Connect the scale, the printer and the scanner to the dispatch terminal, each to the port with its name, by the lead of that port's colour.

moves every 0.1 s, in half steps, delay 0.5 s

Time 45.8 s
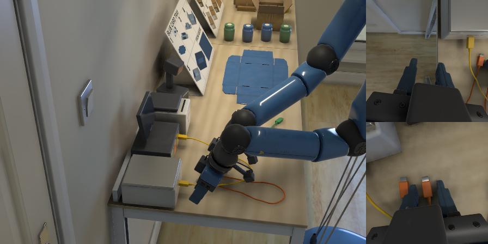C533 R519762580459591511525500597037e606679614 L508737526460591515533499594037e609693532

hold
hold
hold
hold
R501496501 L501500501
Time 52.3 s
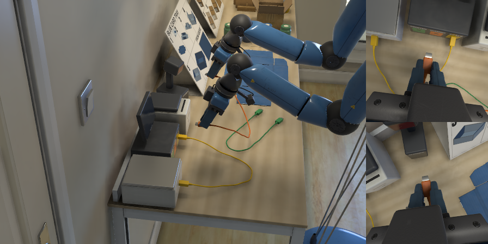C533 R525725676462591519545500589016e623692649 L515725596458590507516500599016e607691553

hold
hold
hold
hold
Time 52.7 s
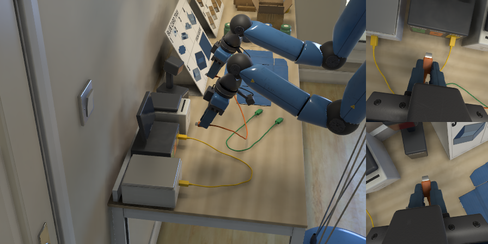C533 R525725676462591519545500589016e623692649 L515725596458590507516500599016e607691553

R492516500 L496516504
R483536501 L488532510
R477552501 L481548515
R472564498 L477558519
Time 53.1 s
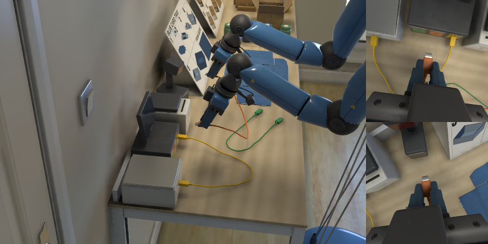C533 R525725676462591519545500589016e623692649 L515725596458590507516500599016e607691553

R466570496 L475566521
R463570496 L474568519
R462560500 L474562517
R463550504 L471550514
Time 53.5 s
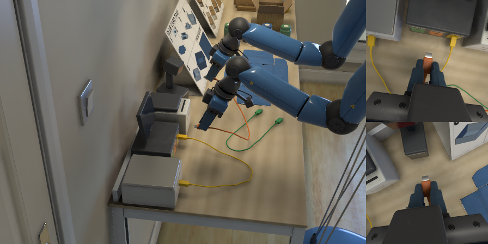C533 R523730676462591519545500589016e622692649 L514729597458591507516500599016e606691554

R469536507500502500500 L472536510
R478522509 L476524505
R489508506 L487512502
hold
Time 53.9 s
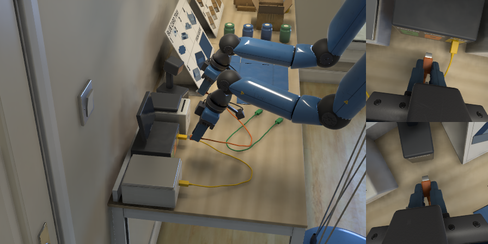C533 R516745676462591519545500589016e617690650 L508743602458591507516500599016e601688557

hold
hold
R501500499
hold
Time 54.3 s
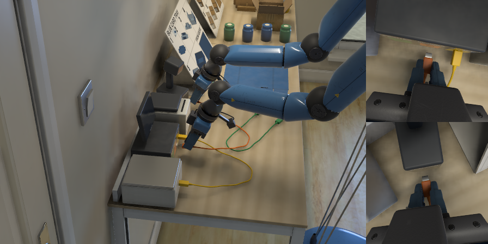C533 R509754677463591519546500589016e608686651 L502752604458591507516500599016e595684560

R500502497
hold
hold
hold
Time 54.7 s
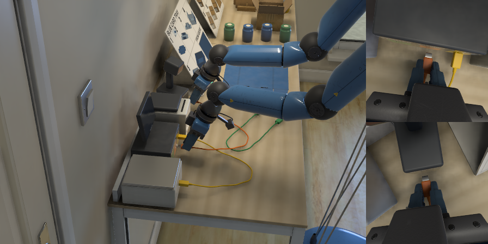C533 R509754677462591519546500589016e608685652 L502753604458590507516500599016e594684561

R499496507 L496500502
R496496510 L492502503
R495498509 L490502502
R492500506 L489500500
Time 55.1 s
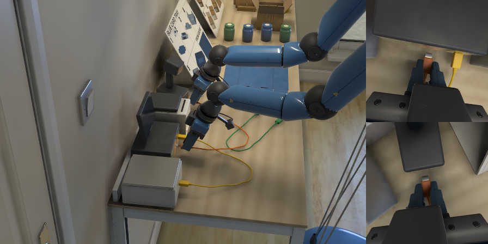C533 R509754677462591519546500589016e608685651 L502753604458591507516500599016e594684561

R490498505 L489500500
R490498505 L490498502
R489502506 L487502502
R486506509 L482506502
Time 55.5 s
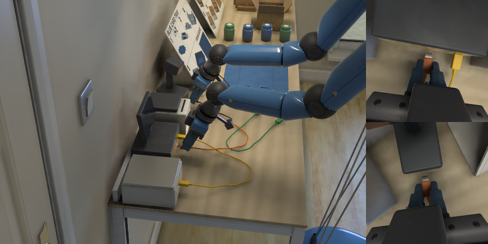C533 R508754678462591519546500589016e608685652 L501753604458591507516500599016e593683561

R482508513 L479506502
R478508515 L475508504
hold
hold
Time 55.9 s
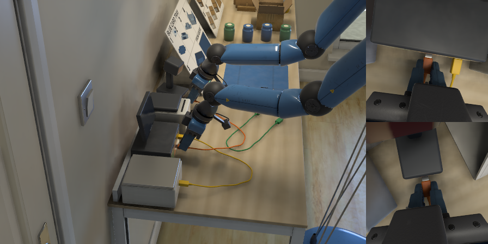C533 R507754679462591519546500589016e605684653 L499753605458591507516500599016e591681562

R488508510501500501500
hold
hold
R497504506 L494502500
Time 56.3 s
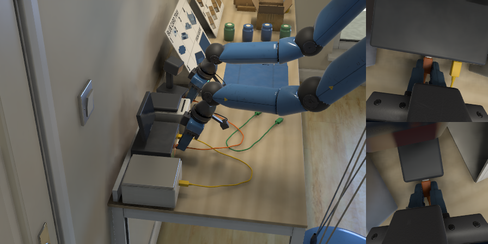C533 R505754680462591518545501589016e602681654 L497753605458591507516499599016e587678564

R506500503 L504500498
R507500501 L507498498
hold
hold
R503498503 L503498500
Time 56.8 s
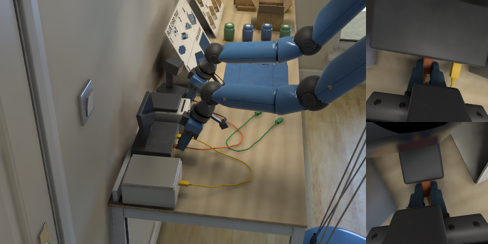C533 R505754680462591518545501589016e602681654 L497753605459591507516499599016e587678564

R502498504500502500518 L501498499500500500518
L501498499
hold
R503498503501500499500
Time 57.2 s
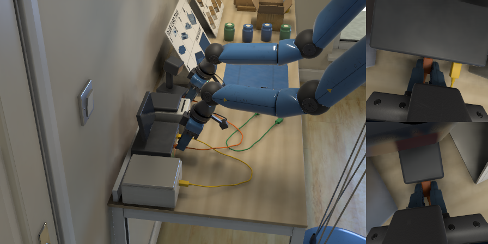C533 R505754680462590519545500589016e604683653 L497753605458590507516499599016e590681562

hold
hold
R501498499 L500498500
R506484497 L508478500
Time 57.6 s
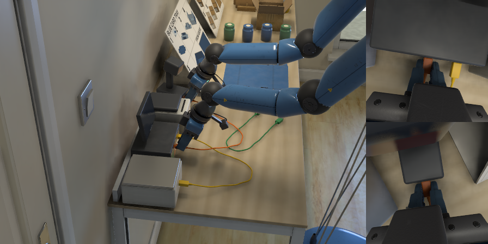C533 R505754680462590519545501589018e604683653 L497753605458590508516499599016e589680562

R513466495 L518456501500502500500
R522448493500506500500 L539444508500514500500
R535444497500514500500 L557444520500528500500
R547460514500532500500 L575466537500546500500
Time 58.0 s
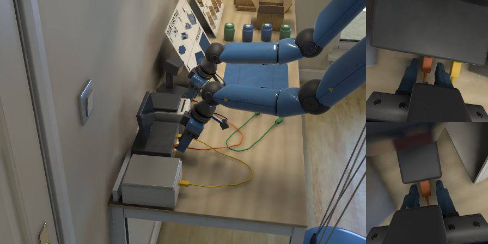C533 R506753680462591519545500589034e604683653 L497753605458590507516499599034e590680562

R555482529500548500503 L585490552500562500503
R558496537500556500500 L590500559500570500500
R560500539500558500500 L590498559500570500500
R559500536500558500500 L594496557500570500500
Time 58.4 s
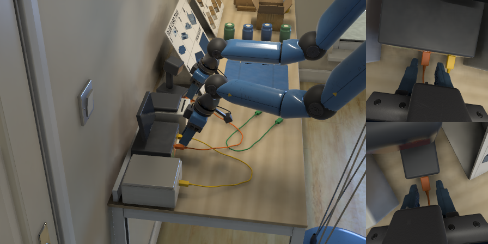C533 R508747679463591520547500588034e608685652 L501745606458590509520499598034e595684560

R559500533500558500500 L596494556500570500500
R559498533500558500500 L596496556500570500500
R561498532501558499500 L596496556500570500500
R561498532501556499500 L595496553499570499500
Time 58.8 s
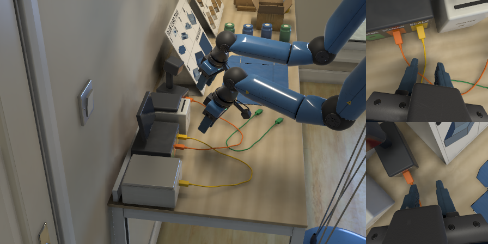C533 R520741685470591530572500569037e615689651 L520740616465590526559500581034e606690556

R562498533500556500500 L594494552501570499500
R561498532499558499500 L594494552501570499500
R562498530499558499500 L595496550500570500500
R562498530500556500500 L594496549500570500500
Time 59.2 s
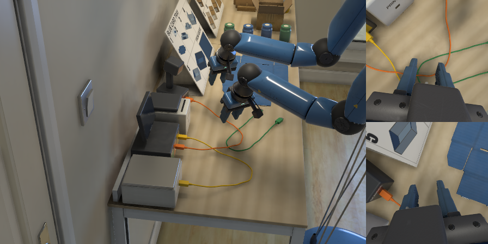C533 R533741692486591540595501531037e619690651 L540739628482590539592501540037e613692555

R563498529500554500500 L590500548500568500500
R553498525501550499500 L578518545500554500500
R545498520501542499500 L561536537500538497500
R533498514500532500500 L538542524500522497500
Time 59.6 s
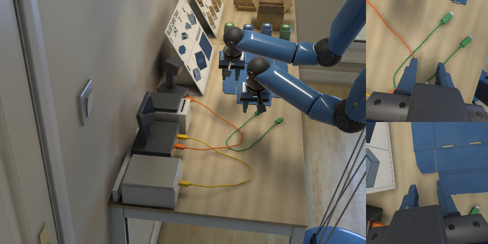C533 R546741700505591542599501487037e620691653 L561738639505590542599501487037e614692558

R522498509499522499500 L517536511
R510498504 L506522503
R504498501500504500500
hold
